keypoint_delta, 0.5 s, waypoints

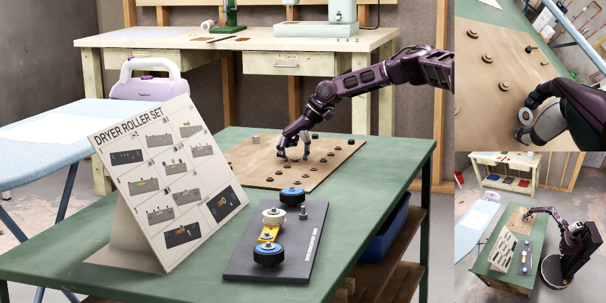R 161 588 2014, 0 100 0, -100 0 7, 40, tips 12 13 105, 20 65 105, 5 66 105, -9 34 55, -18 33 50. Base. Camera 609, -1 27 96, 100 5 0

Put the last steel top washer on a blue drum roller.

R500500500483500501517500499t500508500i500490500m500490500r500500499l500500500 B500500500
